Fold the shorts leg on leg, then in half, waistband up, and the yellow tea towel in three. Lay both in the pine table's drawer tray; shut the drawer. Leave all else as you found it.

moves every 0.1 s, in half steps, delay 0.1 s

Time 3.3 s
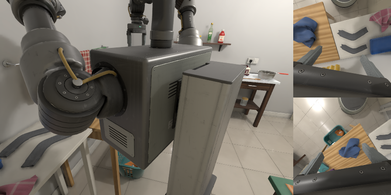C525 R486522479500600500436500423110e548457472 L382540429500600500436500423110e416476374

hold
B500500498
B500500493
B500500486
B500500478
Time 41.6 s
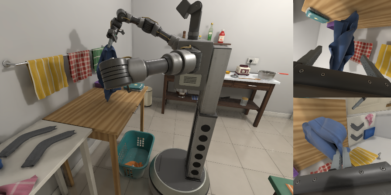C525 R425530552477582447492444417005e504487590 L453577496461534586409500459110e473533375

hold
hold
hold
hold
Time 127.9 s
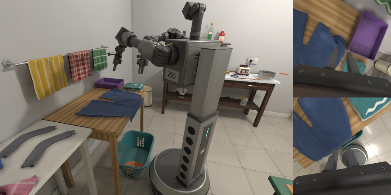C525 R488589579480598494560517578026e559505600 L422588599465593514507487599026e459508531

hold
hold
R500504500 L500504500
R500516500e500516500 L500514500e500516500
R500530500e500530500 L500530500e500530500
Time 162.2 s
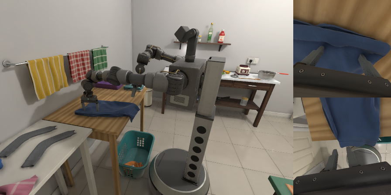C525 R476615503474593473511530595026e511538579 L393646499500600500400500508100e451565475

L497500473
L496500470
L498498469
L498498469
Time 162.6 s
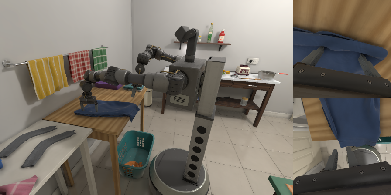C525 R476615503474593473511530595026e511538579 L392646494500600500400500508100e449564469

L498498471
L498500475
L500500483
L501500489
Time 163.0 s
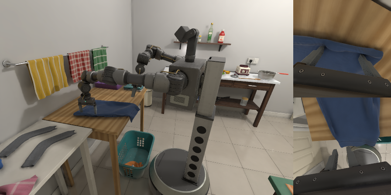C525 R476615503474593473511530595026e511538579 L392646489500600500400500508100e447562462

hold
hold
R481500506502498506500
R458500512506494513500
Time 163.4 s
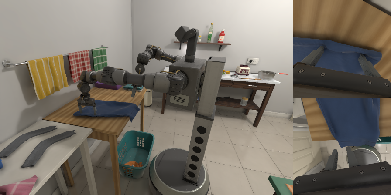C525 R476615503474593473511530595026e511538579 L392646487500600500400500508100e446561460

R429504520509490520500
R414508525511486526500
R406514528512486530500
R406518528512486530500
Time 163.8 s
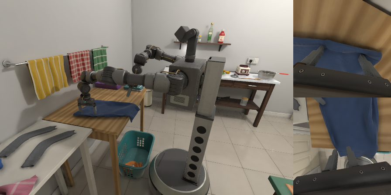C525 R463615506465590476501526597026e511539578 L392646487500600500400500508100e446561460

R408524527514486529500
R408528527515484531500
R412530526513484532500
R415532525512484530500e493532498
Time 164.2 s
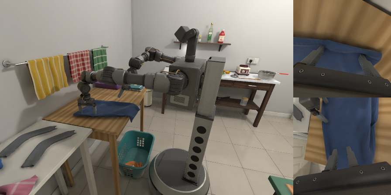C525 R445620512449584480487516598026e509544577 L392646487500600500400500508100e446561460

R417534522512486530500
R418536520512486530500
R420546519510490522500
R420554521505494513500
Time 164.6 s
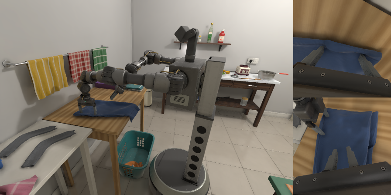C525 R428627516436574480474503597026e507552576 L392646487500600500400500508100e446561460

R426564519
R436570516 L500500500
R456564509
R477552506
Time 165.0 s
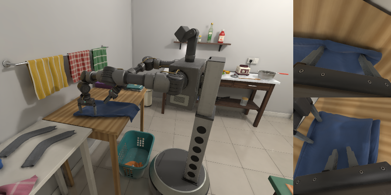C525 R413639520432571480472500596026e505565569 L392646487500600500400500508100e446561460

R491530503
hold
hold
hold
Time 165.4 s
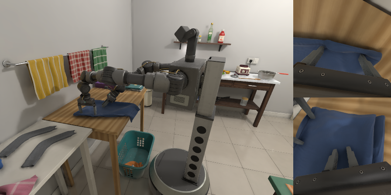C525 R409646521432571480472500596026e505571566 L392646487500600500400500508100e446561461

hold
R501502502 L499500496
R502502506 L499500492
R503502509 L499498484
R505500513 L497498480
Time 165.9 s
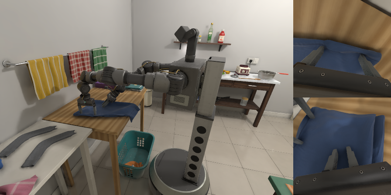C525 R409646521432570480472500596026e505572566 L391646486500600500400500508100e446561460

R505500513 L496496476
R503500514 L499496477
R503500514 L499496477
R503500514 L499498479
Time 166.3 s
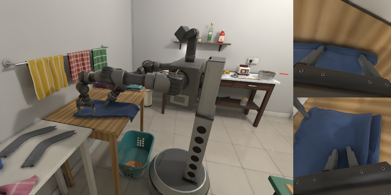C525 R410646523432570480472500596026e505571569 L391645482500600500400500508100e445560455

R504500511 L499498479
R504500511 L499496479
R503500509 L500496481
R501500508 L499498485
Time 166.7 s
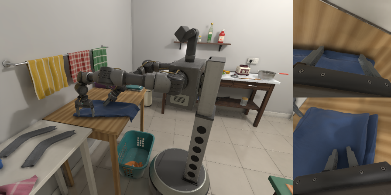C525 R411646526432570480472500596026e506571571 L391645478500600500400500508100e445559451

hold
R501500502
hold
hold
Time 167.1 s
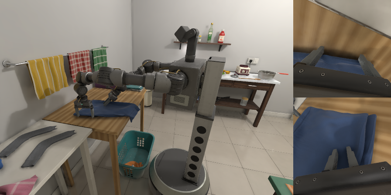C525 R411646527432570480472500596026e506571572 L391644476500600500400500508100e444559449

hold
R500496500 L500496500
R500484500e499480496 L500484500e500484500
R500468500e499462496 L500466500e500466500
R502450499e499450498 L502448499e499454498
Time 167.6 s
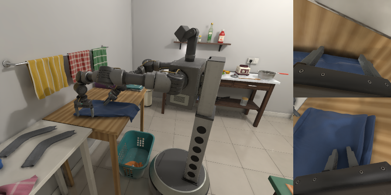C525 R411644527432571480472500596026e506569572 L390642476500600500400500508100e444558449

R504446499e501448502 L502444499e499450498
R500448500e501452502 L500448500e500452500
R500456500e500456500 L500456500e500456500
R499456503e500456500 L500456500e500456500
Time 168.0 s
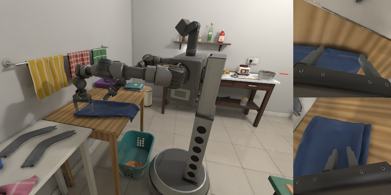C525 R411634527432570480472500596026e506559572 L391632476500600500400500508100e444548449

R500458500e499456498 L500458500e500456500
R502468499e499466498 L500468500e501464502
R502484499e499482496 L503484501e501480502
Re499494498
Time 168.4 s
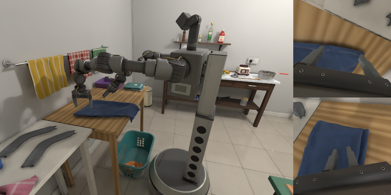C525 R411626527432571480472500596026e506551572 L391624476500600500400500508100e444540449

hold
hold
hold
hold
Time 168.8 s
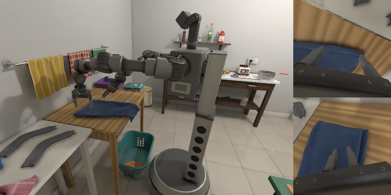C525 R411626527432571480472500596026e506550572 L391625476500600500400500508100e444539449

B499500504
B496500517
R501500497 L499500498 B491500536
R501498491 L501498491 B487499552
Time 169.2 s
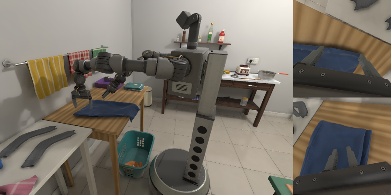C525 R410627522433570478469500595026e505550570 L392625470500600500400500505100e446539446

B485499562
B484499566
L500500500 B484499563
R499500504500500500500 B487499554
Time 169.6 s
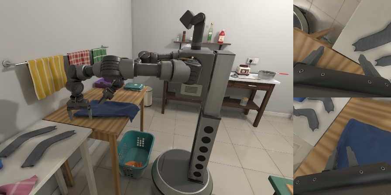C525 R413626485438571466452500588026e497550552 L404624431500600500401500487100e460539420

L501498504 B490500540
R499500504 L499498504 B494500523
L498500505
R497500510 L496500508
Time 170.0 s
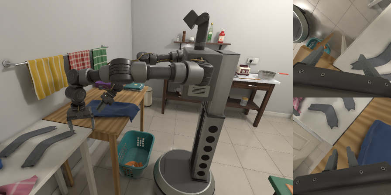C525 R418626466442571460443500582026e494550539 L415624412500600501403500477100e473539403

R498500507
L501500502
hold
hold
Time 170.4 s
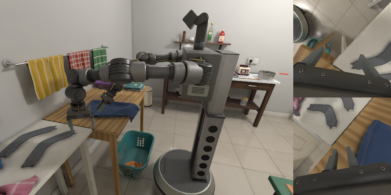C525 R417626468442571460443500582026e494550540 L414624413500600500403500477100e473539404

hold
hold
R515496514495504498540 L513500502501502504500
R534490524488508496540 L528500503504506507500
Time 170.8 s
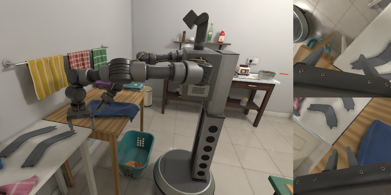C525 R417626468442571460443500583026e494550540 L414625413500600500403500477100e473539404

R552484541478514493540 L547498503508508512500
R568480551471516491540 L558498510510512516500
R573482559469518490540 L565498516510512518500
R575484559469520490530 L567500522510514518500
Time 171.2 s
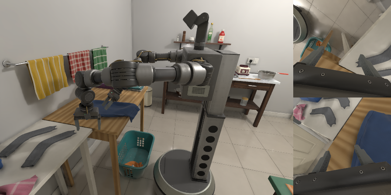C525 R429623476441567455452516586077e493548556 L423625414491599505402492483100e479537385

R573488558469520490500 L565500524512514517500
R574492555471520489500e528516600 L565502524512514517500
R571494552471518489500e532520595 L564504527512512515500
R570494550469518490500e537526589 L563504529510512516500e534508450
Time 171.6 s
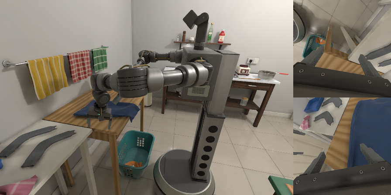C525 R443621488439562450467537587100e498551578 L436625419479597514402480491100e488538368

R570496550469518490500 L562504534510512518500e535510454
R569496548469520490500 L560502534510514518500e529514462
R567498547469520490500 L558504535512514515500e527516468
R566500545469518490500 L557506536512514517500
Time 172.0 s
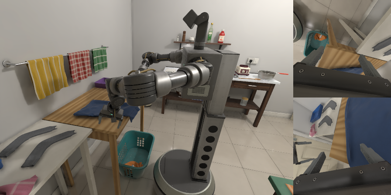C525 R457620498437555446482557580100e506557595 L449626426469593522405469498100e495541359

R566500545471518489500 L556506540513514519500
R570502544471518489500 L560506545514516523500
R574506544469520490500 L562506551515518525500
R577510546469520490500 L563508554515520525500
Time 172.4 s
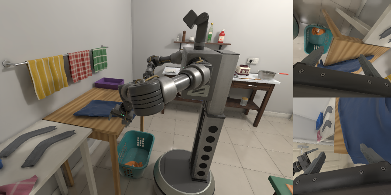C525 R471620507434549443497574568100e518567609 L460627434459585534411456504100e500546353

R579516547469520490500 L564512558515520525500
R579520545470518491500 L566514562515520526500
R578524543470518491500 L567516566517518526500
R573526540469520490500e600560527 L563516567517518526500
